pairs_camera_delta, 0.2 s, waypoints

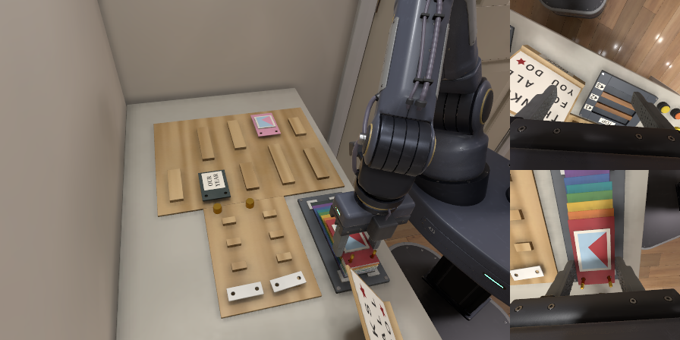R 174 128 594, -3 71 70, 97 -15 19, 57. L 296 217 298, -3 71 70, 56 59 -58, 110. Base. Camera 551, 3 -71 -70

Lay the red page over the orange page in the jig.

R: position x=+0 y=+0 z=+0 rotation rx=-0.1 ry=+0.0 rz=+0.0 grip=+11 | L: position x=+0 y=+0 z=+0 | base forward=+0 left=+0 turn_left=+0.0
